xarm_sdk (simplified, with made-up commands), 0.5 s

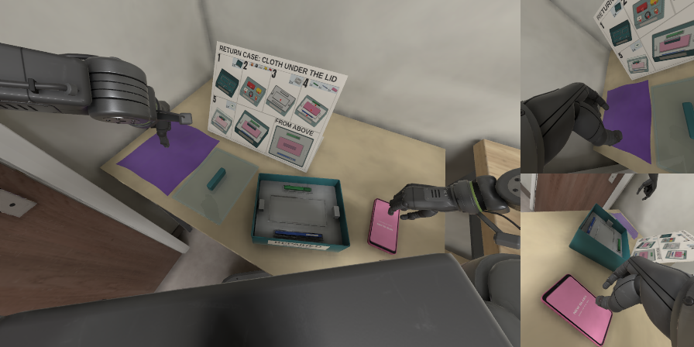R 242 -373 905, 0 3 -100, 48 87 2, 7, tips 13 25 105, 13 53 106, 6 36 62, -8 34 56, -18 33 50. L 467 174 1026, 2 18 -98, -100 -4 -3, 27, tips 12 -12 104, 12 -66 105, 5 -36 62, -9 -34 55, -18 -33 50. Base. Camera 121 -10 1347, 54 -7 -84, -12 -99 0
right.set_servo_cartesian([242.4, -373.4, 904.6, 178.6, -0.6, 151.0])
right.set_gripper_position(76)
right.move_thumb(12.8, 25.1, 104.8)
right.move_index(12.7, 53.4, 105.6)
right.move_middle(5.5, 36.3, 62.3)
right.move_ring(-8.1, 33.7, 55.6)
right.move_little(-17.5, 33.1, 49.8)
left.set_servo_cartesian([467.2, 174.4, 1026.0, -178.3, 10.3, -87.2])
left.set_gripper_position(284)
left.move_thumb(12.4, -11.9, 104.0)
left.move_index(12.0, -66.4, 105.1)
left.move_middle(5.3, -36.4, 62.0)
left.move_ring(-8.7, -34.1, 55.2)
left.move_little(-18.4, -32.9, 50.0)
base.move(0.0, 0.0, 0.0)

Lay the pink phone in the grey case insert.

right.set_servo_cartesian([243.0, -386.2, 876.3, 180.0, 0.0, 146.5])
right.move_thumb(12.6, 25.1, 104.9)
right.move_index(13.4, 54.0, 105.5)
right.move_middle(5.5, 36.4, 62.4)
right.move_ring(-8.1, 34.2, 54.7)
right.move_little(-17.3, 33.1, 49.9)
left.set_servo_cartesian([467.6, 174.4, 1025.8, -178.3, 10.2, -87.2])
left.set_gripper_position(282)
left.move_thumb(12.5, -11.8, 104.1)
left.move_index(12.1, -66.6, 105.1)
left.move_middle(5.3, -36.3, 61.5)
left.move_ring(-8.7, -34.1, 55.3)
left.move_little(-17.8, -32.8, 49.4)
base.move(-0.1, 0.1, 0.0)
